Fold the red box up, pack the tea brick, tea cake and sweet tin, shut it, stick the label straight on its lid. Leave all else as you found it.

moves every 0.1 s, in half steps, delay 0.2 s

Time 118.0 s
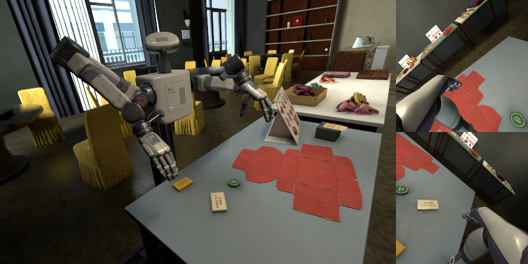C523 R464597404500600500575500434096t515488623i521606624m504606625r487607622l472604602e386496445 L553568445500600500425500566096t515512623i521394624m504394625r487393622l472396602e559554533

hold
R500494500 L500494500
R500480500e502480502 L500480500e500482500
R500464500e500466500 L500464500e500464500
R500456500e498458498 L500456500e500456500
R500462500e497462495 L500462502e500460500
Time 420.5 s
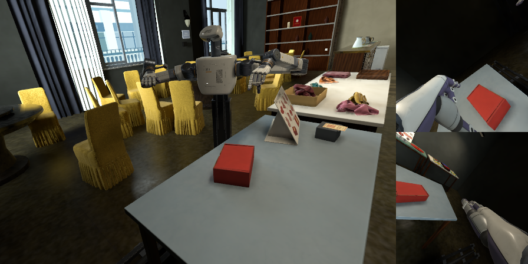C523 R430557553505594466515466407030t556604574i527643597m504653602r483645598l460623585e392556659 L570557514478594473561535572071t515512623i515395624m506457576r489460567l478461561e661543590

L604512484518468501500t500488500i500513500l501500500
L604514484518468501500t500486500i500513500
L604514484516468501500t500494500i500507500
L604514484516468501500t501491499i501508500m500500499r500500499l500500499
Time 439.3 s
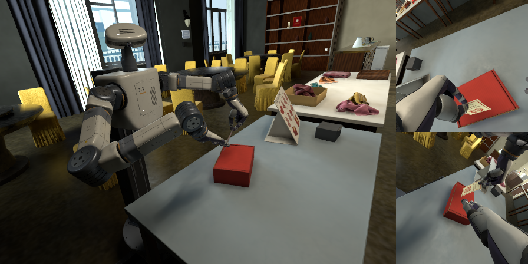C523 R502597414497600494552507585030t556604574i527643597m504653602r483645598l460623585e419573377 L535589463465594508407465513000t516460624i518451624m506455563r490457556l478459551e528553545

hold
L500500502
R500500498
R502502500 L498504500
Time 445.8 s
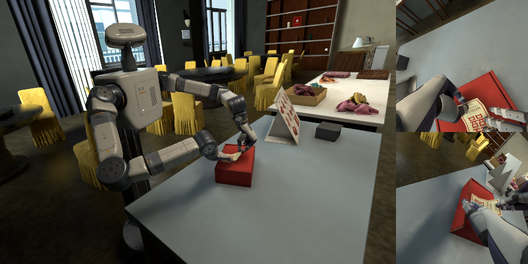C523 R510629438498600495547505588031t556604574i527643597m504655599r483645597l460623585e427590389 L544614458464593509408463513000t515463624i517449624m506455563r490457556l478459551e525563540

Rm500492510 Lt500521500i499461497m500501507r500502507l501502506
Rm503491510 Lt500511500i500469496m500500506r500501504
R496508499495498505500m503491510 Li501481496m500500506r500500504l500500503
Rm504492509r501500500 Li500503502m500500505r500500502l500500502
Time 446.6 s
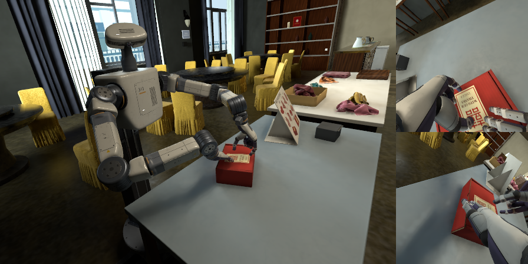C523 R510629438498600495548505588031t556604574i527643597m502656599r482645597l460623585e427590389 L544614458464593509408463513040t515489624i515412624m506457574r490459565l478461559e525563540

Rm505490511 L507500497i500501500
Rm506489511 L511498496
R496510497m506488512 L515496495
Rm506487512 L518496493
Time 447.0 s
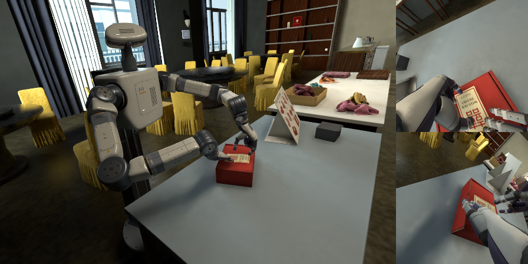C523 R510629438498600495548505588031t556604574i527643597m503655600r483645597l460623585e427590389 L545614458464593509408463513037t515489624i515417625m506457574r490460566l478461559e525563539

Rm505487513 L518498493
Rm505487513 L515498495500502498500
L504500501496504487500
Rm505487513 L491502504492508474500
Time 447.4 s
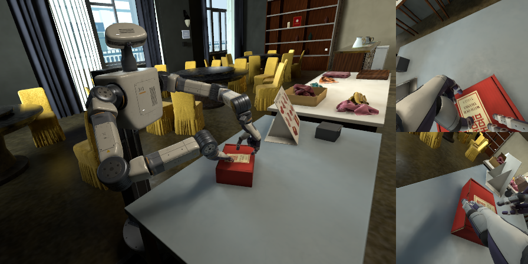C523 R510629438498600495548505588030t556604574i527643597m504654600r483645598l460623585e427590389 L548613457464593509408463513037t515489624i515417625m506457574r490460566l478461559e525562537

L482504509490510468500
Rm504486513 L482502509490510466500
Rm504486513 L482504509490512468500e505500538
Rm504486513 L482506507490512468500
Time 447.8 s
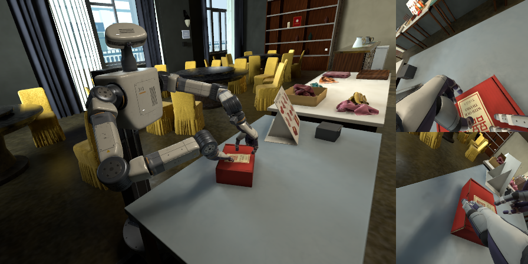C523 R510629438498600495548505588030t556604574i527643597m505654601r483645598l460623585e427590389 L548614457479598506404479519037t515489624i515417625m506457574r490460566l478461559e526563543

L482510509490510468500
L480516509489510470500
Rm504486513 L482524507493508481500
L487530504
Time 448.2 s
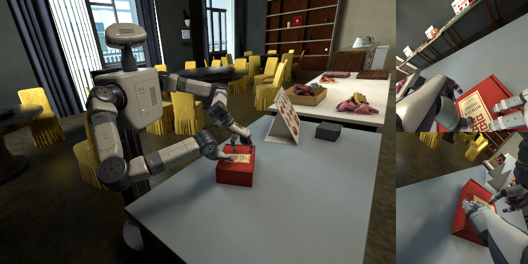C523 R510629438499600496548505588030t556604574i527643597m505654601r483645598l460623585e427590389 L544615459507600498404507528037t515489624i515417625m506457574r490460566l478461559e526564550

L494530501
Rm504486514 L498526500
L500514500
hold
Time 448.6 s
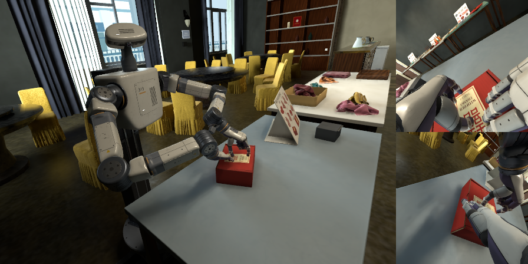C523 R510629438499600496548505588030t556604574i527643597m505653601r483645598l460623585e427590389 L542621460513599496406514531037t515489624i515417625m506457574r490460566l478461559e525568552

hold
Rm504487513 Lt500501500
L502504498
L509508497
Rm503485514 L515510495
L523512494
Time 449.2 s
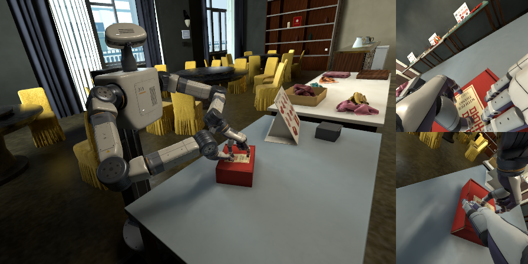C523 R510628438499600496548504588030t556604574i527643597m505654602r483645598l460623585e427590389 L542622460513599496406513531037t515489624i515417625m506457574r490460566l478461559e525569552

L530512491
Rm504486512 L532512492t501493501e501496492
L532512490t501491501e501494492
Rm504488511 L534512492t501487501
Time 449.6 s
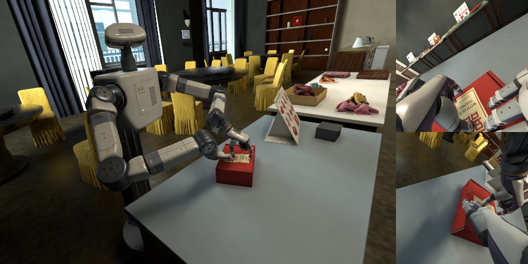C523 R510628438499600496548504588029t556604574i527643597m504653603r483645598l460623585e427590389 L545622459512599496406513531044t515496624i515417625m506457574r490460566l478461559e525569552

Rm504488511 L536512492t501483501
L536514492t501481500
L534514492t501480500
L523514494t502482499
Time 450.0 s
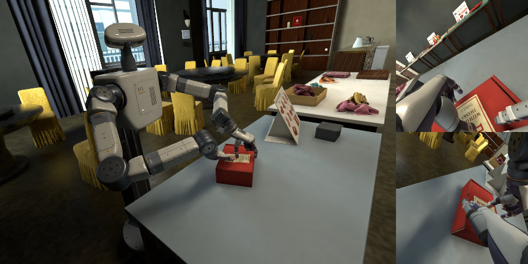C523 R510628438499600496548505588029t556604574i527643597m504653603r483645598l460623585e427590389 L551621457511599496406512531048t514499624i515417625m506457574r490460566l478461559e525567550

Rm504488511 L511512498
hold
Lt501495500
R499506496 L506506501t500497500
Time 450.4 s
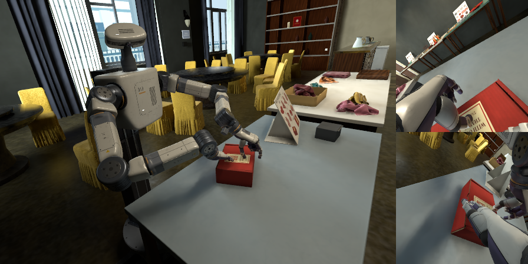C523 R510628438499600496548504588029t556604574i527643597m505653602r483645598l460623585e427590389 L554621456512599496406512531032t515484624i515417625m506457574r490460566l478461559e525567549

R499476496 L506476503t500499500
R497442493 L505442507t500501501
R494424479m501492507 L504420525t499506501e513456529
R487424461m497506495e497456473 L504420547t499507500e514454547
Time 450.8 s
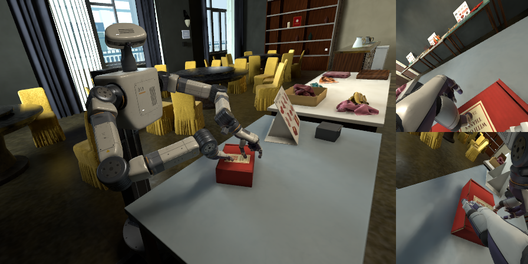C523 R510627438498600495547506588027t556604574i527643597m507648607r483645598l460623585e428589389 L555620456512599496406513531029t516481624i515417625m506457574r490460566l478461559e526567549

R478436441m496509492 L505424560t499506500e509458563
R477448427m497510491 L505432562500500500500
R474454418m499506494 L507432564t500502500
R474454418 L506436558
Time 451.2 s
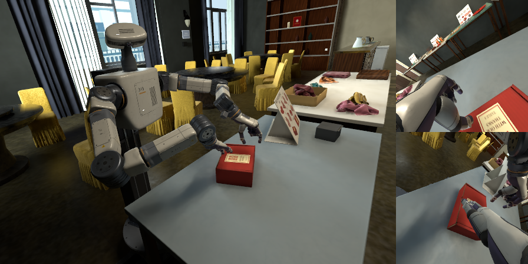C523 R507611430497600493547508588026t556604574i527643597m506647608r483645598l460623585e427581383 L556603465513599496406514531036t515487624i515417625m506457574r490460566l478461559e528558558

R474456420m500502498 L503460537
R475460424
R487476451
R497492481
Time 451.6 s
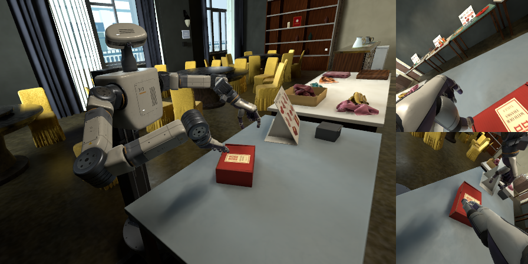C523 R502601413497600493547508588029t556604574i527643597m505653602r483645598l460623585e419574378 L557591476513599496406514530037t515489624i515417625m506457574r490460566l478461559e528552570

hold
hold
R500500502
hold
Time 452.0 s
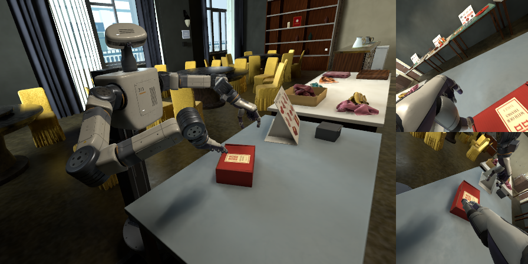C523 R500598406496600493547508588030t556604574i527643597m505654602r483645598l460623585e417572376 L557591476513599496406514530037t515489624i515417625m506457574r490460566l478461559e528552570

hold
L498500500
L498500500
hold
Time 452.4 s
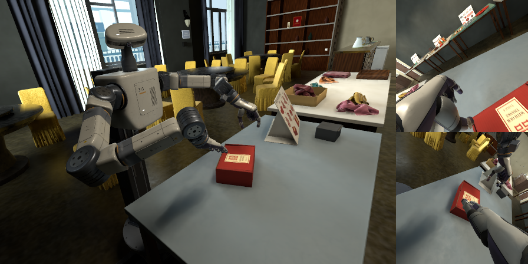C523 R500598406496600493547508588030t556604574i527643597m505654602r483645598l460623585e417572376 L557591476513599496406514530037t515489624i515417625m506457574r490460566l478461559e528552570

hold
L499534473
L497566447500498500500e502530445
L498582435e500536433
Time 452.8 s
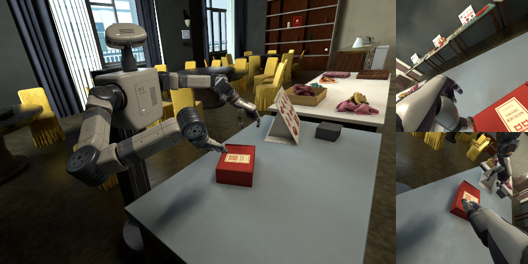C523 R500598407496600493547508588030t556604574i527643597m505654602r483645598l460623585e417572376 L557591476513599496406514530037t515489624i515417625m506457574r490460566l478461559e528552570

L498580435e497534438
L495578440
L495574448498498498500
L500562465
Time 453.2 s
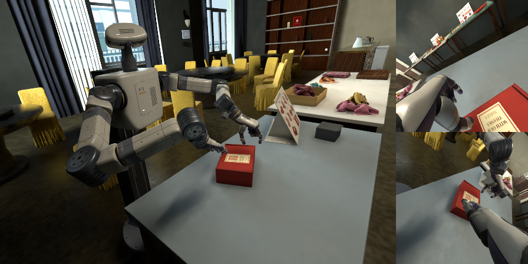C523 R500598406496600493547508588030t556604574i527643597m505654602r483645598l460623585e417572376 L556606464513599496405513530037t515489624i515417625m506457574r490460566l478461559e528559557

L503548484
L503536496500500500500
L500526500
L506516501
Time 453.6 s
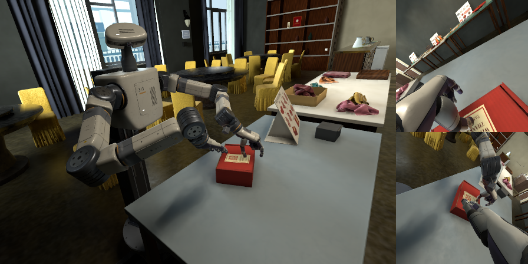C523 R500598406496600493547508588030t556604574i527643597m505654602r483645598l460623585e417572376 L556621456513599496405514529037t515489624i515417625m506457574r490460566l478461559e525567549

L513516498
L517516497
L517516497
L512516500t502494501
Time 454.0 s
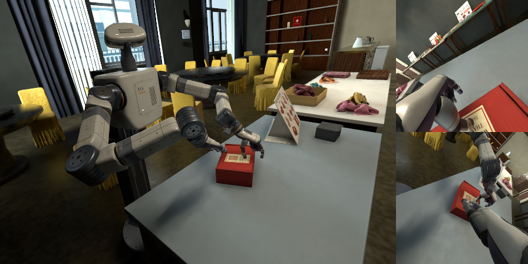C523 R499598407496600493547508588030t556604574i527643597m505654602r483645598l460623585e417572376 L557621455513599496405513529041t514493624i515417625m506457574r490460566l478461559e525568548

Lt502491501
Lt502489501
Lt503488500
Lt503487500
Lt503486500
Lt503486500
L504510503t503485500
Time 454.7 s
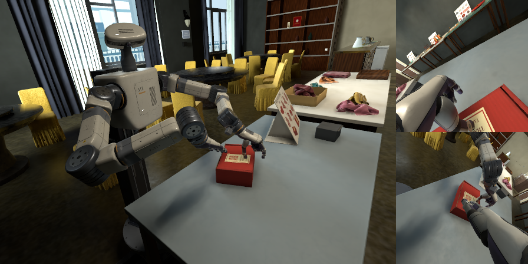C523 R499598407496600493547508588030t556604574i527643597m505654602r483645598l460623585e417572376 L558621455512599496405512529042t514494624i515417625m506457574r490460566l478461559e525567547

L501504504e502496502
L504498503t502489499e504490503
L508492499t501495500
L509494497t500501500
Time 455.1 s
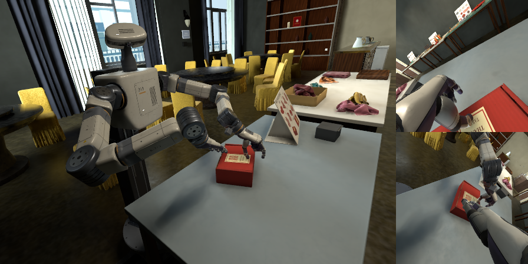C523 R500598406496600493547508588030t556604574i527643597m505654602r483645598l460623585e417572376 L558621455512599496405513529030t517482624i515417625m506457574r490460566l478461559e525567548

L504500499t498508501
L502510500t498509500
L502514500t498507500
L500514500t499505500
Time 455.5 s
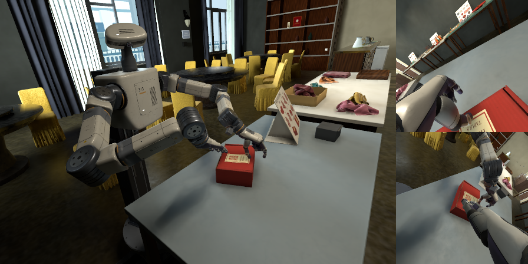C523 R500598406496600493547508588030t556604574i527643597m505654602r483645598l460623585e417572376 L559621455513599496405514529032t516484625i515417625m506457574r490460566l478461559e525566547

Lt499505500
Lt499506500
Lt499507500
R500500498 L500510502t499510500i500498500
R488492488 L500482502t500524499i500486500
R475484471 L497446506t501533497i501481500
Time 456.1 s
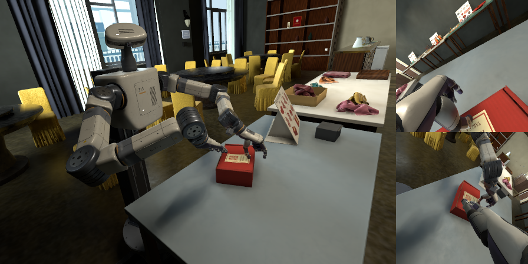C523 R500598407496600493547508588030t556604574i527643597m505654602r483645598l460623585e417572376 L560621455513599496405514529034t515486624i515417625m506457574r490460566l478461559e525567547

R466478463 L490418521498502498500t501524496i501483498
R462476463 L478420543498506498500t500507499i500490498e513458553
R462476465 L470436568499510496500t500497501
R466476465 L462454587499512496500
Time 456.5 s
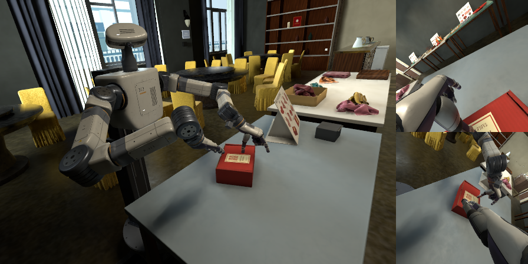C523 R495595401496600493547508588030t556604574i527643597m505654602r483645598l460623585e412570374 L559612456513599496405514529073t516516622i515399625m506457574r490460566l478461559e527563550

R478484476 L459462594499512496500t500497501
R490494490 L459464594499512496500
R498500498 L459464594499512496500e478476610
L456464596499512496500e470472612
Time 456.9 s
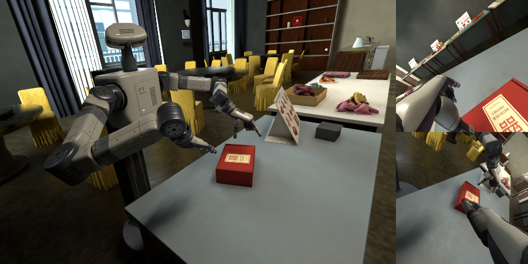C523 R488591395496600493547508588030t556604574i527643597m505654602r483645598l460623585e406567373 L551600473517598493409518536072t515513623i515394623m506457574r490460566l478461559e527557569

L457464594499514496500
L457462594499514496500
L457464594499512496500
L459464590499512496500
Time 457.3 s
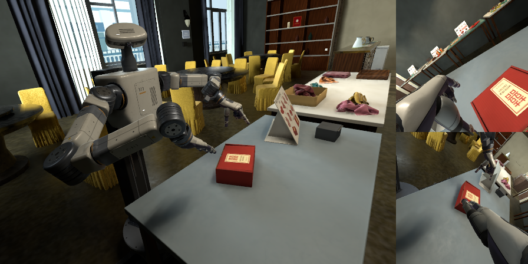C523 R488591394496600493547508588030t556604574i527643597m505654602r483645598l460623585e406567372 L542592493520597490413523544072t515512623i515394624m506457574r490460566l478461559e521552592

L471476562498508498500
L488490524
hold
hold
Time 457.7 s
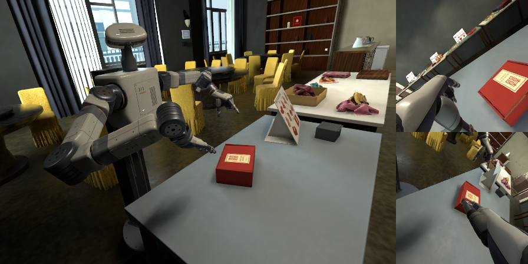C523 R488590395496600493547508588030t556604574i527643597m505654602r483645598l460623585e406567372 L534585510523596487418527550072t515512623i515394624m506457574r490460566l478461559e507548613

hold
L500500502
L499500504
L501500504
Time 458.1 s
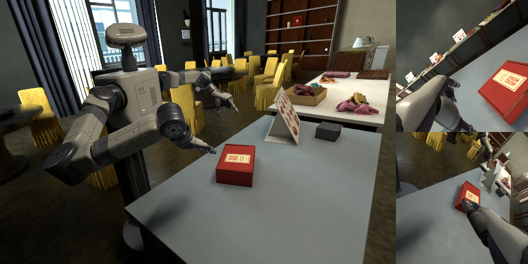C523 R488591394496600493547508588030t556604574i527643597m505654602r483645598l460623585e406567372 L534585510522597487418526551072t515512623i515394624m506457574r490460566l478461559e507548614

hold
hold
hold
hold
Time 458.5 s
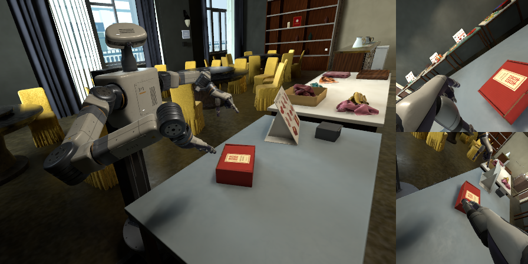C523 R488591394496600493547508588030t556604574i527643597m505654602r483645598l460623585e406567372 L534585511522597487418526551072t515512623i515394624m506457574r490460566l478461559e506548614

hold
hold
hold
hold
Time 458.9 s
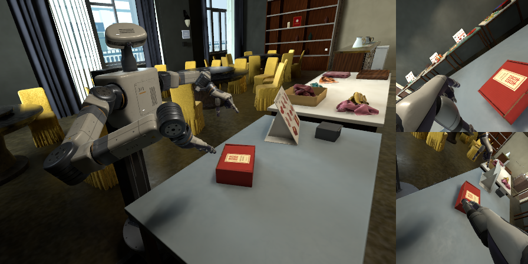C523 R488591394496600493547508588030t556604574i527643597m505654602r483645598l460623585e406567372 L534585511522597487418526551072t515512623i515394624m506457574r490460566l478461559e506548614

hold
hold
hold
hold
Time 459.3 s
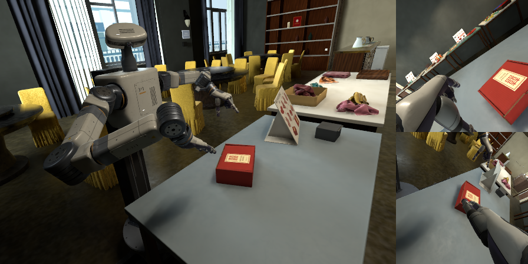C523 R488591394496600493547508588030t556604574i527643597m505654602r483645598l460623585e406567372 L534585511522597487418526551072t515512623i515394624m506457574r490460566l478461559e506548614

done
